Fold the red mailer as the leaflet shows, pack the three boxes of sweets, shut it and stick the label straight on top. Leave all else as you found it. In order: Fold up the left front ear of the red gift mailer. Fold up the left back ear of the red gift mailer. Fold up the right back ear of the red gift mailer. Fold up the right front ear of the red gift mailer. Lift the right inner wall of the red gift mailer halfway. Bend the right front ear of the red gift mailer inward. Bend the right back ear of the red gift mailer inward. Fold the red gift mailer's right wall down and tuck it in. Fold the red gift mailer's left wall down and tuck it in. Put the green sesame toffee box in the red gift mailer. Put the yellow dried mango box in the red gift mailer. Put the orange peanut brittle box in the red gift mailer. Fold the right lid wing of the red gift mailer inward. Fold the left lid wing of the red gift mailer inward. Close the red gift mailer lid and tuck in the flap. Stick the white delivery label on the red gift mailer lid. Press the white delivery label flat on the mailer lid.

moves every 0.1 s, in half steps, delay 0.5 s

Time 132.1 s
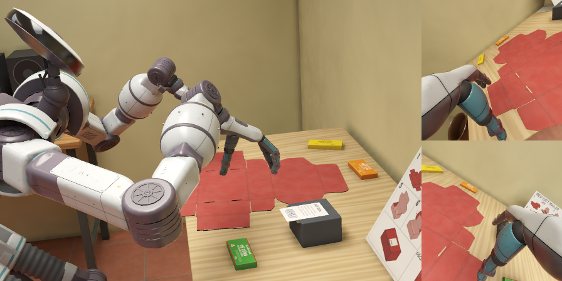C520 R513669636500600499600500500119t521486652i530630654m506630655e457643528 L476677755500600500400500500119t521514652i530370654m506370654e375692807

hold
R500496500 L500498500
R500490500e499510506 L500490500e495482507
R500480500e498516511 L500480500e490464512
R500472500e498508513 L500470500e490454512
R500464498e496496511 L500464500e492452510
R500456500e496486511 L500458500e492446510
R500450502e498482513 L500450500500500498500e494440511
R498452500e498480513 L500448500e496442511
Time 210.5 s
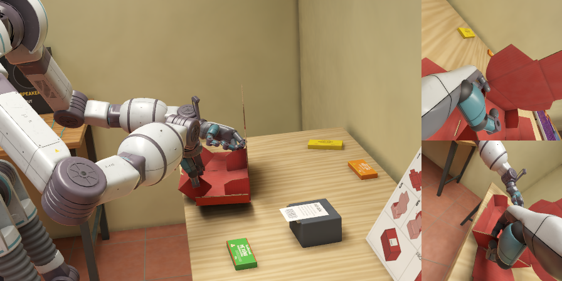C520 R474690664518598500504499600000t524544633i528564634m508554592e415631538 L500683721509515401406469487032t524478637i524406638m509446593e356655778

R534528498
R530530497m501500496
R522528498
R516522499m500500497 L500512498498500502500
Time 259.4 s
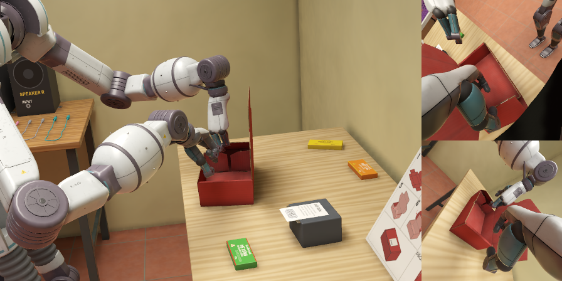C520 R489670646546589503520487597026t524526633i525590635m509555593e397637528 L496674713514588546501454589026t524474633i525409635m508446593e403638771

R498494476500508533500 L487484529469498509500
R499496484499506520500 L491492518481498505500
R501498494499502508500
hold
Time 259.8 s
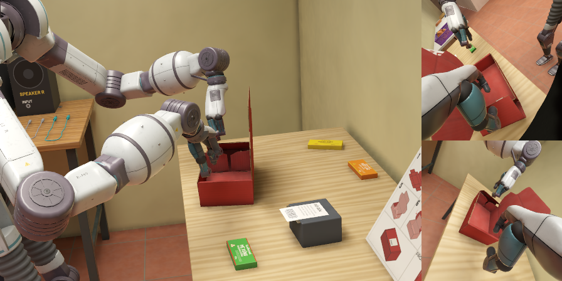C520 R487669640522598501528492596026t524526633i525590635m509555593e402632526 L493669718507597521501478598026t524474633i525410635m508446593e396639777

hold
R500502500 L500500500
hold
hold
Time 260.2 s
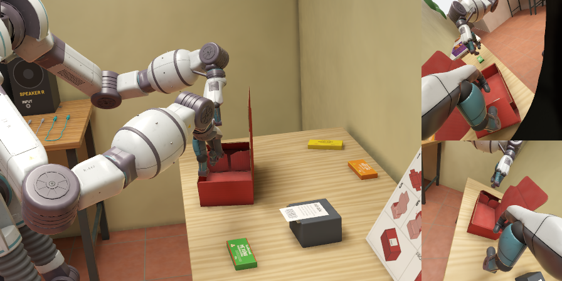C520 R485667635501600500534499594026t524526633i525590635m509555593e405629526 L490666723501600500500500600026t524474633i525410635m508446593e391640780

hold
R505506530488492500500 L517508517486504500500t500498500i500502500
R512512557473484499500 L534514533472506501500t500495500i501505500
R518514572467482498500 L542520543466506502500i501505500
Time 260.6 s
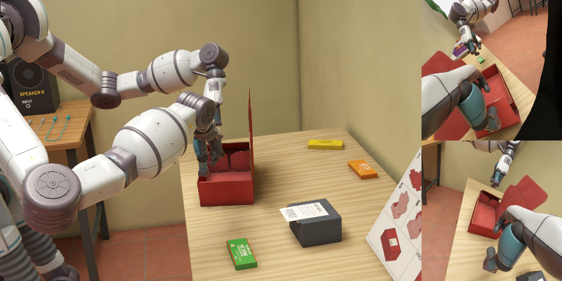C520 R485667635500600500534500594026t524526633i525590635m509555593e406629527 L490666723500600500500500600026t524474633i525410635m509446593e391640780

R519512574467482498500 L542522545466508502500t500496500i501505500
R514512571469482497500 L536526546468506501500
R511512565469482497500 L529528550472504501500t500498500
R511512565469484497500 L517540564480502499500t500502499i500501499
R511514565469484497500t500502500i500498500 L509546574486502498500t500499499i500504499m500500498
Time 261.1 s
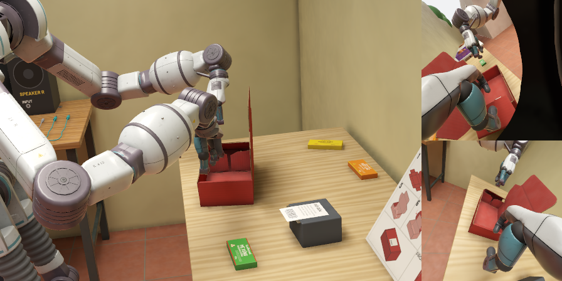C520 R486669640501600491529508595026t524526633i525590635m509555593e412629533 L493667725500599490502510599023t524472633i525412635m508446593e393640778

R510520555467484498500t501500500i500499499 L503532552i499500500m500501500
R507522539467486498500t501503500i501496499m500500499 L501512518t500499500i500501500m500501500
R503520520467488496500t500501500i500498500m500499500 Lt500500501i500498501m500500501
R499522506467492496500i500499500
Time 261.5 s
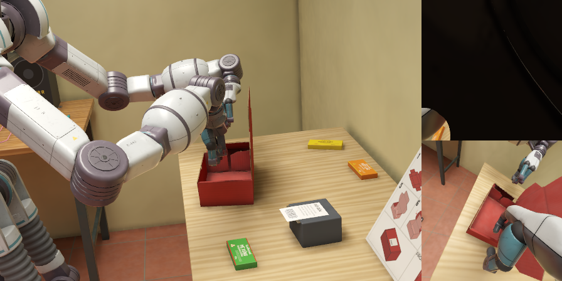C520 R490671654505595468516531594026t524526633i525590635m509555593e428626553 L501672735497594465506535594017t524468634i526416635m508446593e399639774

R498524502466492494500t500504499i500497499m500500498
R498526500466492494500t500501500i500500501m500501500
R500526500465494496500i500499500
R500526498465494496500t500500501i500499501m500500502
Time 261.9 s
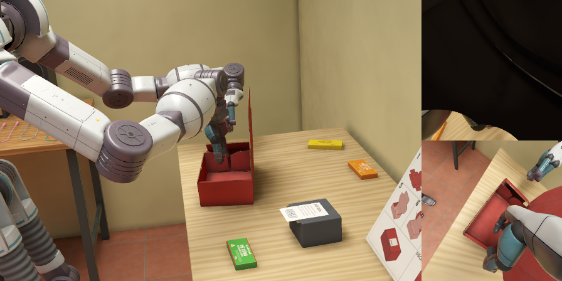C520 R493675665511584447507553585024t524527633i525588635m509555593e439622572 L503678745497591458507542591015t524467633i526418635m509446593e402637773

R497526494465492496500t500504500i500497500
R497526492465492496500t500503499i500497499m500500499
R497524492467494498500t500501500i500499500m499500500
R498524490467494500500i500499500m499500500
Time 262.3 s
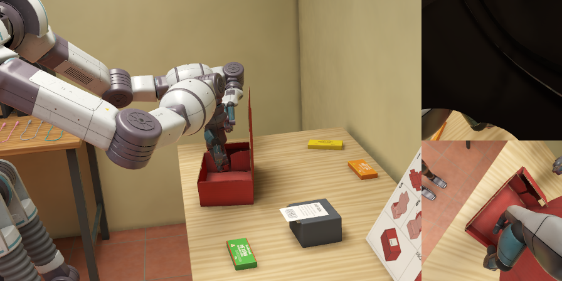C520 R494679664517567428504572569019t524530633i525585635m509554591e444619584 L503678745497591460508540591016t524468634i526417635m509446593e402637773

R498526488465492500500t500502499i500496499m500500499
R498524488467494500500t500501500i500499500m501500500e499498551
R497514494480496499500t500501500i500499500e500496533
Rt500500501i500502501m500500501
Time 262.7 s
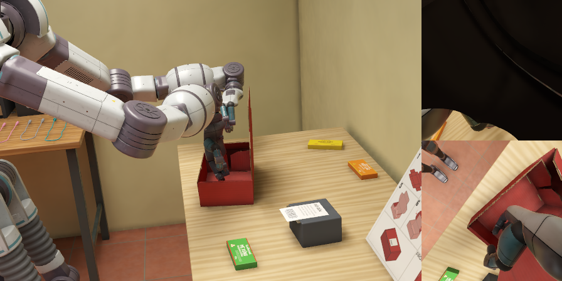C520 R494684662523545414503588547016t524532633i526583635m509555593e446618596 L503678745497592460507540591016t524468634i526417635m509446593e402637774

hold
hold
hold
hold
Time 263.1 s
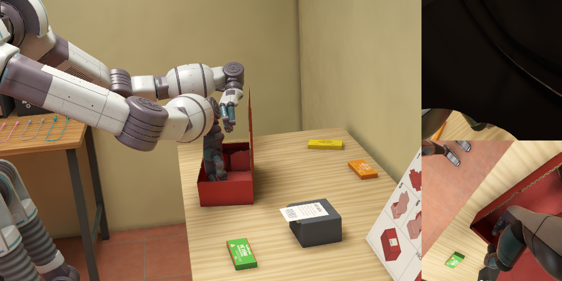C520 R493688659527522406502597524014t524533632i526581634m508555592e446618607 L503678745497592460507540591016t524468634i526417635m509446593e402637774

hold
R504510499502500500500t500501500i500499500
R508520497504500499500t500503499i500497499m500500498
R506522497504500499500t500501500i500499500m500499500
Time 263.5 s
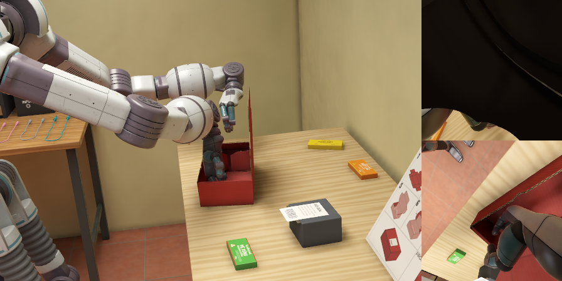C520 R493689659528520406502598521015t524533633i526583635m508555593e446617608 L503678745497591460507540591016t524468634i526417635m509446593e402637774

R502518500t500503499i500498499m500500499
R500520500502500502500t500506498i501497499m500500496
R500522498t500510496i501495498m500500496
Rm500500496
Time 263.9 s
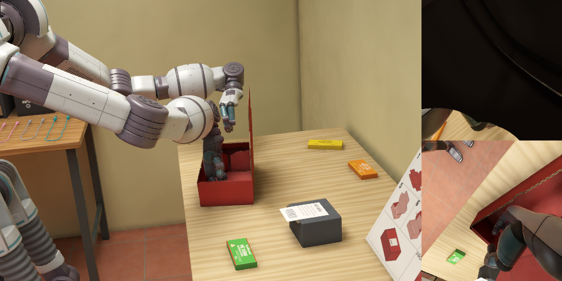C520 R494689659528520406502598521015t524534633i526583635m508555593e445618608 L503678745497591460507540591016t524468634i526417635m509446593e402637774

Rt500511495i500499499m500500496
R503518493502498500500i500501500m500500496
Rt501511495m500500496
Rt501510495m500500496
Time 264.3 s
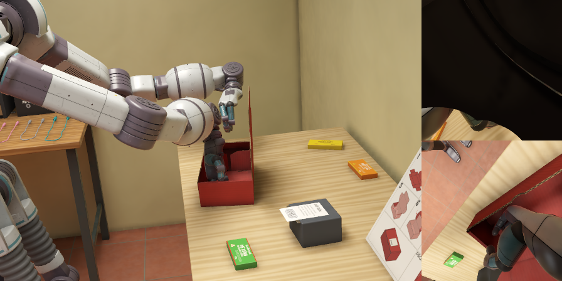C520 R494692660527522406502597523017t524530636i526580634m508554591e445618609 L502678745497591460507540591016t524468634i526417635m509446593e402637773

Ri499502501m500500496
R503514493
R503496493498500500500t500509496i499503501m500500501
R503476495t500506496i499505501m500500507
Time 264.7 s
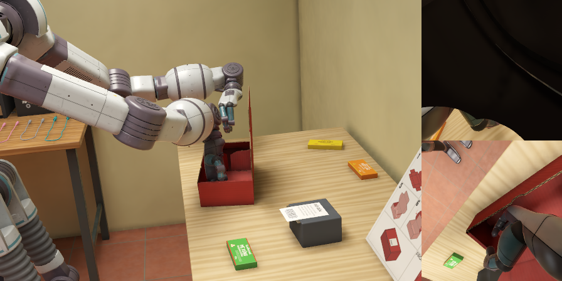C520 R494692660527522406502597523016t524528636i527576633m509554586e445619609 L502679745497591460507540591016t524468634i526417635m509446593e402637773

R502466502512502500500t500499498i499508501m500501509
R502464510528506499500i499507501m500500508
R500468512535508500500m500500506
R500474510535508502500
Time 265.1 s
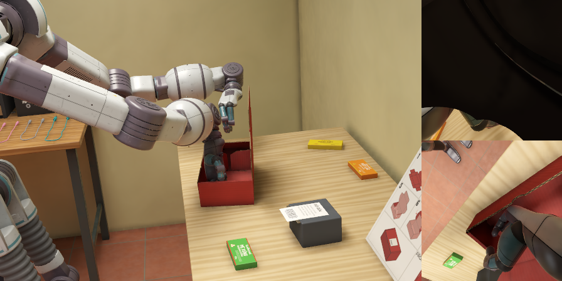C520 R494692660528522406502597523017t524529636i527577634m509554581e445619609 L502679745497591460507540591016t524468634i526417635m509446593e402637773

R502476510537506502500i500501500
R501480508537506502500
R501480504535508504500e494504444
R500480500536508506500
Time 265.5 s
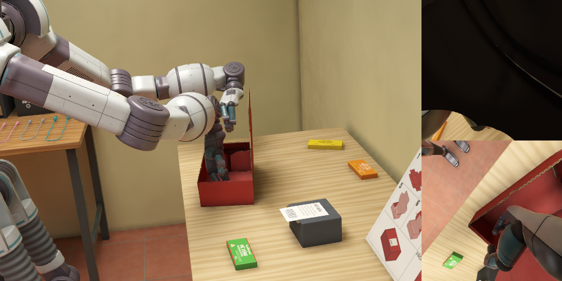C520 R495687660526530408502595532018t524531633i525585635m509555589e446617603 L503678745497591460508540591016t524468634i526417635m509446593e402637774

R502480500536508506500
R502484500536508506500
R502486498536506506500
R501490494535506504500
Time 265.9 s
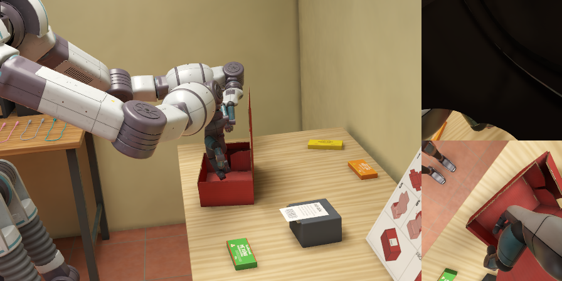C520 R495682663522554419504583556020t524530633i525586635m509554593e445618591 L503678745497591460507540591016t524468634i526417635m509446593e402637774

R501494492532504495500t500501500i500499500
R498498490526500483500
R496500490522496476500
R496502490522494472500
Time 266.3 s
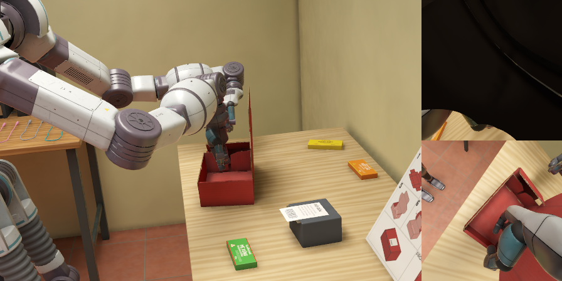C520 R494678664515574435505565576020t524530633i525587635m509554593e443620579 L503678745497591460508540591016t524468634i526417635m509446593e402637774

R496504489521496470500
R496504489523496470500
R496506489523494470500
R496508487521494470500
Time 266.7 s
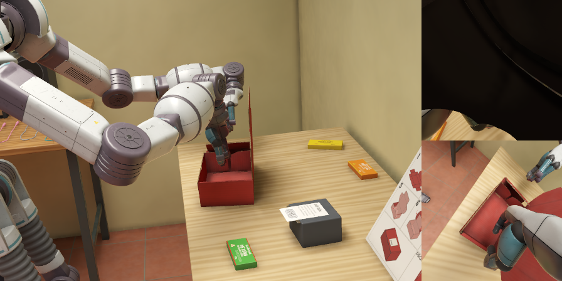C520 R495677664518587453509546588019t524531633i525586635m509554593e437624567 L503678745497591460507540591016t524468634i526417635m509446593e402637774

R498510486521496470500
R498510486521496470500
R498510486521494470500
R498510486521494470500
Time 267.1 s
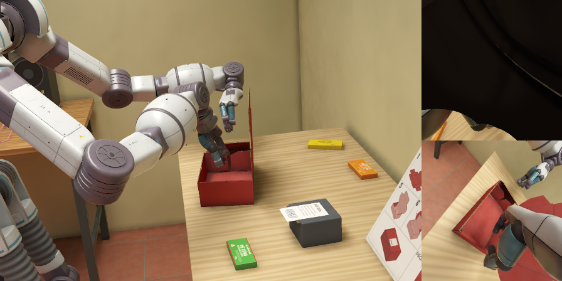C520 R495677663538587468514528595019t524531633i525586635m509554593e427629554 L503678745497591460507540591016t524468634i526417635m509446593e402637774

R498512486521496470500
R498512486521496468500
R498512488521494468500
R498512488519494470500
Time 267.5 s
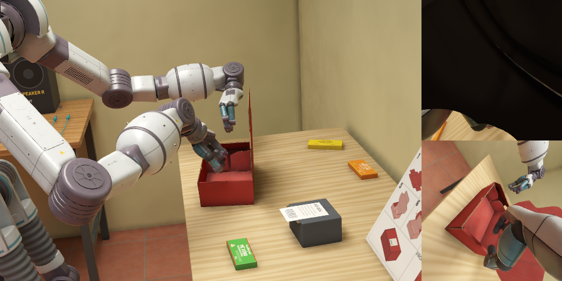C520 R495678661555581482515512598019t524531633i525586635m509554593e415635542 L503678745497591460507540591016t524468634i526417635m509446593e402637774

R499510492513498482500
R499506496
hold
R502504500500500498500
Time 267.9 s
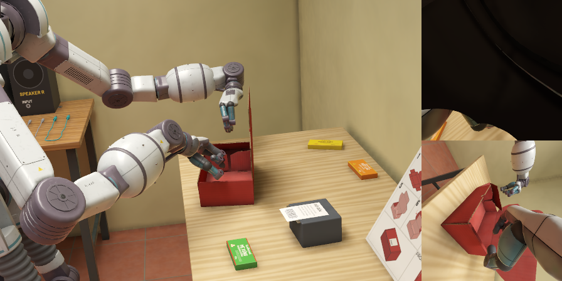C520 R495679659574567497512492599019t524531633i525586635m509554593e400642535 L503678745497591460507540591016t524468634i526417635m509446593e402637774

hold
R500500500
hold
hold
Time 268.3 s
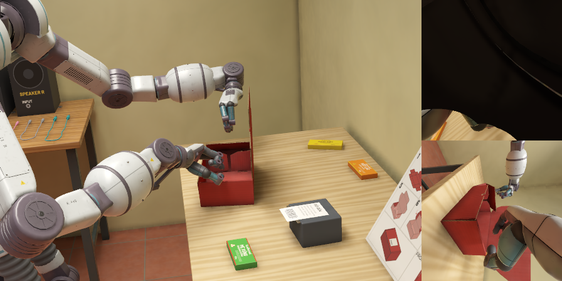C520 R495679657582557505507481598019t524531633i525586635m509554593e389647534 L503678745497591460508540591016t524468634i526417635m509446593e402637774

hold
hold
R498522500t500501500i500499500
R498546500
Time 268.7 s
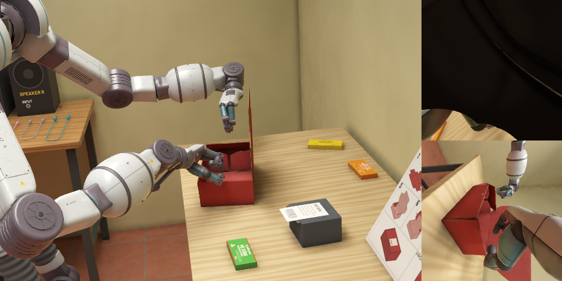C520 R495680657583556505507481598019t524531633i525586635m509554593e389648534 L503678745497591460507540591016t524468634i526417635m509446593e402637774

R496556501t501503499i501497499m500500498
R496548501500498500500t501500500i500500501m500500501
R498530500t500502499i500498499m500500499
Rt500500501i500500501m500500501
R500502500
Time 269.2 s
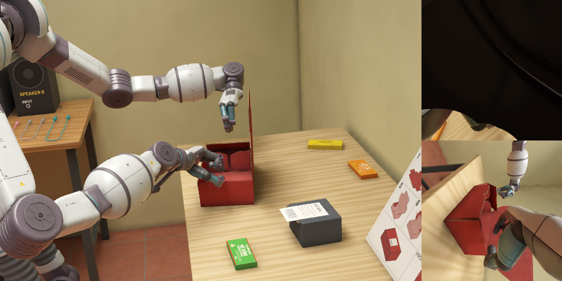C520 R495683658583556505507481598018t524531633i525585635m509554593e388648534 L503678745497591460507540591016t524468634i526417635m509446593e402637774

Rt500500501i500499501
Rt500504500i501495500
Rt500505500
Ri501495500
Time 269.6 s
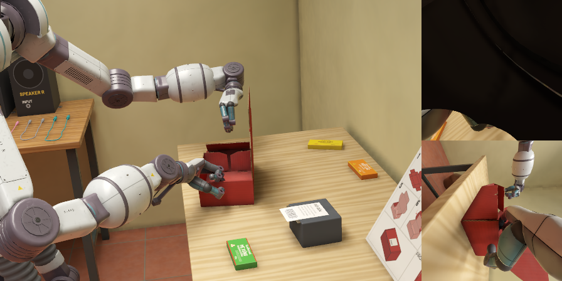C520 R495691658583556506506481598016t524533633i526584635m509554592e385651537 L503678745497591460507540591016t524468634i526417635m509446593e402637774

Ri500495500
Ri500495500
Rt499502500i500495500
Rt500502500i501495500
Rt500504500i501495500
Rt500505500i500499500
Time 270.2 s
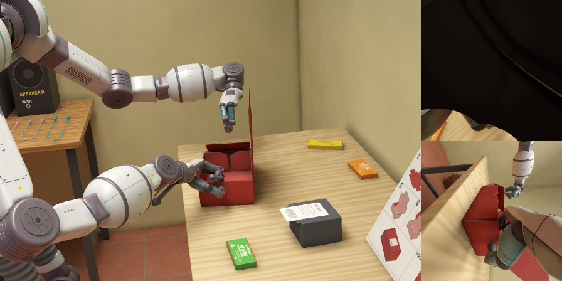C520 R495691658582556506506481598009t524537634i527579635m509554593e385651537 L503678745497591460507540591016t524468634i526417635m509446593e402637774

hold
Rt500501500
Rt501504497i501494497m500500499
Rt501509494i502489494m500499496
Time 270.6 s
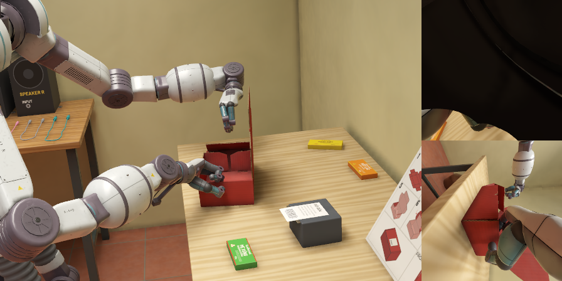C520 R495691658582556506506481598004t524539634i527573636m509554593e385651537 L503678745497591460507540591016t524468634i526417635m509446593e402637774

Rt502513492i503485492 L500508498
Rt501513494m500500496 L492544489500498500500
Rm500500496 L484580478
Rm500500496 L487580470
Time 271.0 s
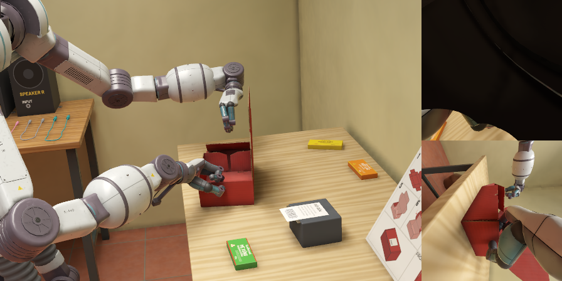C520 R495691658582556506506481598000t524543634i527572636m509554593e385651537 L503678745497591460507540591016t524468634i526417635m509446593e402637774

Rm500500496 L496552464498500500500
Rm500500496 L499514460492498501500
L498488454486500500500
Rm500500496 L497478450482500501500i499495503
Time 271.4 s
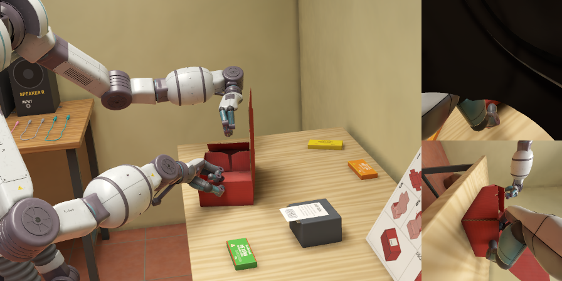C520 R495691658582556506506481598000t524544633i528569635m509554588e385651537 L501685743497591460507540591016t524468634i526417635m509446593e401639773

L497478450480500501500
L497486446478500500500i499496502e494520477
Rt502513493m500502498 L498496440478500500500i499497501e497520472
L497508448482500501500i499498500
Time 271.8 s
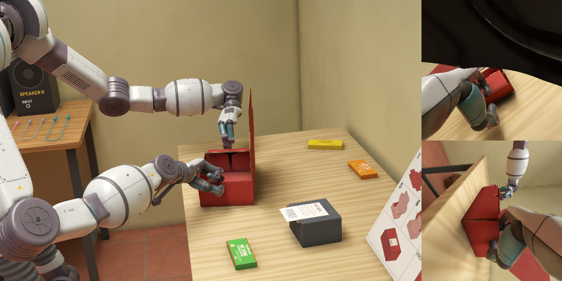C520 R495691657582556506506481598000t524544633i528569635m509554583e385651536 L500692736497589455506545589014t524468634i527420633m509446593e400643768

L498514464486500502500i500501499
L499514492t500499499i500502499
L500508510500498500500i500503499
L502502510512500498500t500498499
